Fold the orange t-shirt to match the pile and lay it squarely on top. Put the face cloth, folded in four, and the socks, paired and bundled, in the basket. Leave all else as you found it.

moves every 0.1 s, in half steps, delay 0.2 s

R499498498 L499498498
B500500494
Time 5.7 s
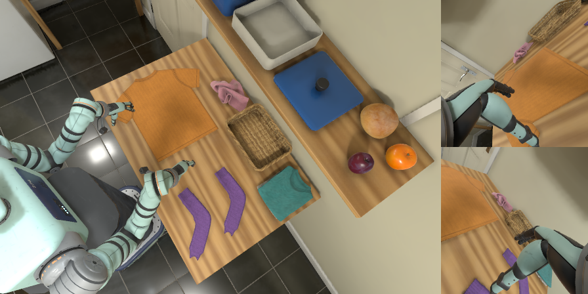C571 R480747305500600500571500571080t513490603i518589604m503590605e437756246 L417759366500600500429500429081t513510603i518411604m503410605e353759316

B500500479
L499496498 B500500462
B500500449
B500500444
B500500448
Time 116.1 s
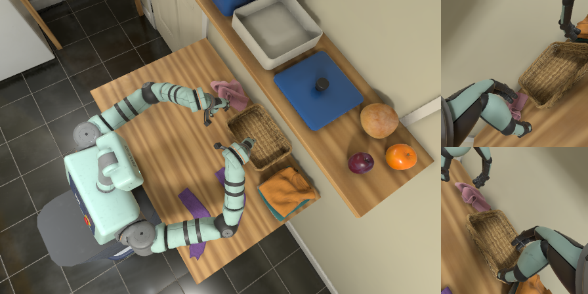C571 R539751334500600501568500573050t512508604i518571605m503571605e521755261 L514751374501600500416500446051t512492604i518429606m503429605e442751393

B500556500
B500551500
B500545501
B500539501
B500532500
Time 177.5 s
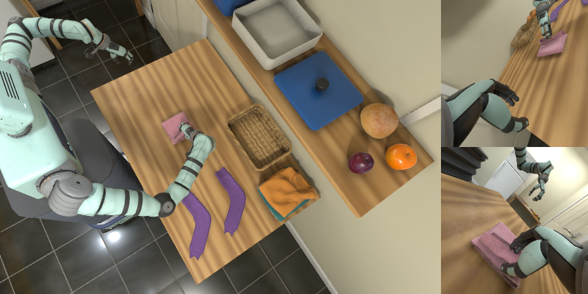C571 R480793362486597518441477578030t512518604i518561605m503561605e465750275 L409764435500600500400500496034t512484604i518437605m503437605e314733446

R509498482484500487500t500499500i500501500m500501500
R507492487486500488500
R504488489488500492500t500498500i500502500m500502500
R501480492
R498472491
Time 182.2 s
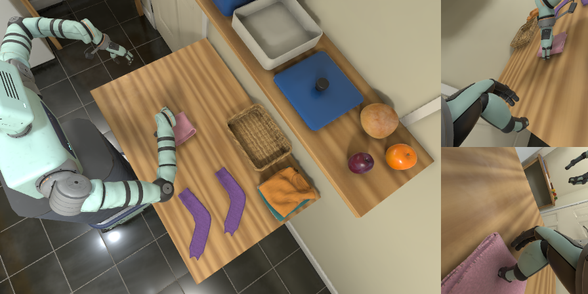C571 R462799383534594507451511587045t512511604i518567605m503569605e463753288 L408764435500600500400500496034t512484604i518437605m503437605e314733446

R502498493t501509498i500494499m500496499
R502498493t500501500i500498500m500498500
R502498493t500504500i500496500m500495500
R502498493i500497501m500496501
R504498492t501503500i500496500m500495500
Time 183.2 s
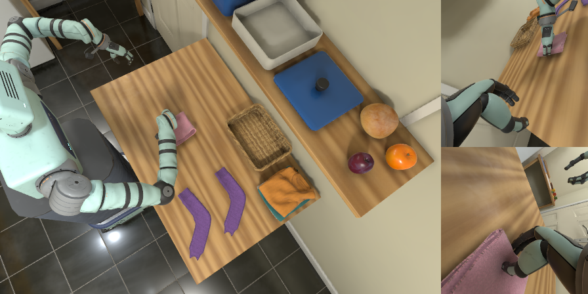C571 R463799381534594507451511587022t512522604i518556605m503557606e463752286 L408764435500600500400500496034t512484604i518437605m503437605e314733446

R504500492t501505500i500495500m500494500
R504500492t501506500i500495500m500494500
R504500492t501506500i500493500m500494500
R504500492t501506499i500493499m500493499
Rt501508499i500491499m500492499
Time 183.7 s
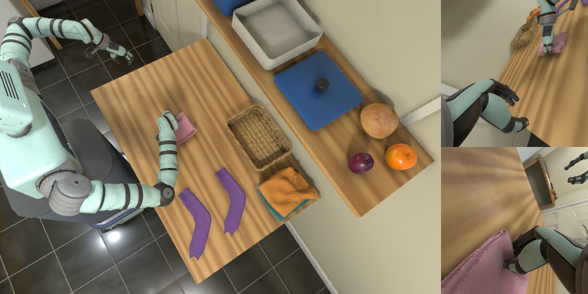C571 R464799379534594507451511587012t511526605i518551606m503551606e464752284 L408764435500600500400500496034t512484604i518437605m503437605e314733446

R502502496t502503499i500494499m500492498
Rt502512497i499491497m501494497
Rt504525491i498483493m501490495
Rt505535485i498478489m501488493
R500500497t506534484i499478489m501487493
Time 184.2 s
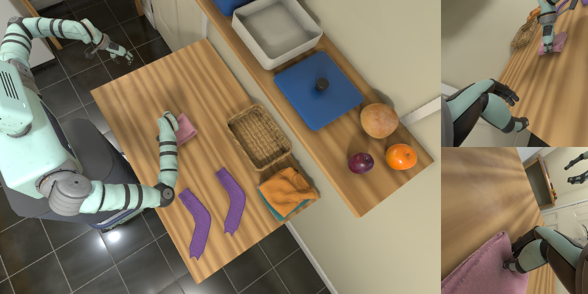C571 R465799379534594507451511587008t511526605i518546606m503547607e464752284 L408764435500600500400500496034t512484604i518437605m503437605e314733446

Rt506533484
Ri499478489
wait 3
R500484497
R501470494
R504464492
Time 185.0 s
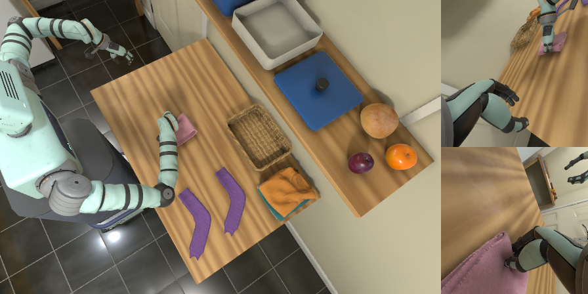C571 R465799379534594507451511587005t511529605i518546606m502547606e464751284 L408764435500600500400500496034t512484604i518437605m503437605e314733446

R504462489
R504460489
R507462489
R510466487
R512466483
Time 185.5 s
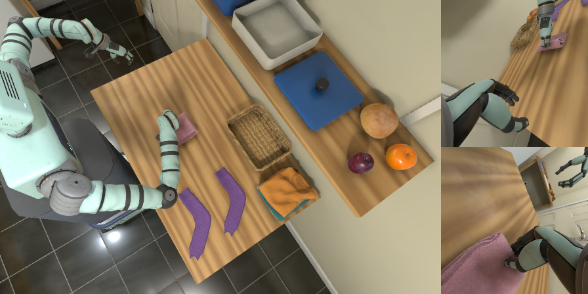C571 R466790377534594507451511587005t511529605i518546606m502547606e467747282 L409764435500600500400500496034t512484604i518437605m503437605e314733446

R513466482
R513470484
R507482489
hold
hold
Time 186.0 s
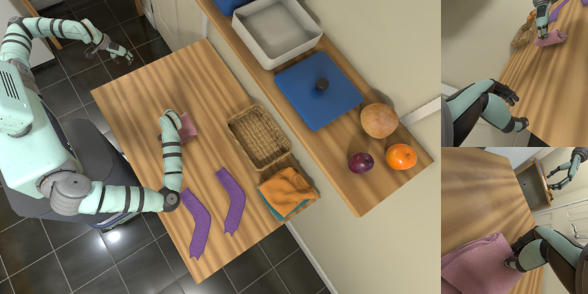C571 R469782373534594507451511587005t511529605i518546606m502547606e470742278 L409764435500600500400500496034t512484604i518437605m503437605e314733446

hold
hold
R500470497
R503444497
R509436498502500499500
R514438499
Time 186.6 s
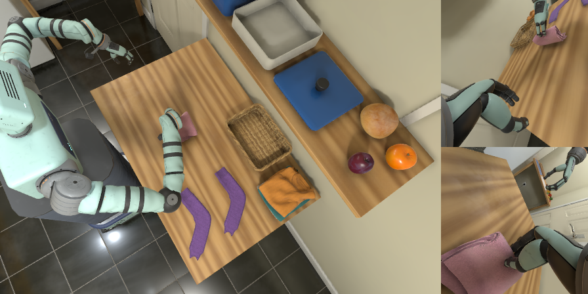C571 R470777373534594507451511587005t511529605i518546606m502547606e471740278 L409764435500600500400500496034t512484604i518437605m503437605e314733446

R524442498503500500500
R533448499505500503500
R541454500505500503500
R547460501505500503500
R551468500504498502500
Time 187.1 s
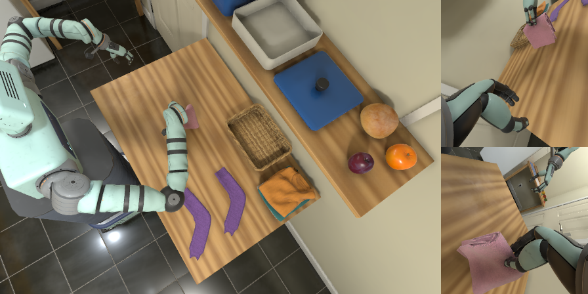C571 R478761373532594510451507587005t511529605i518546606m502547606e475730278 L409764435500600500400500496034t512484604i518437605m503437605e314733446

R554476500504498502500
R557482498
R559486496
R559488496
R559490496
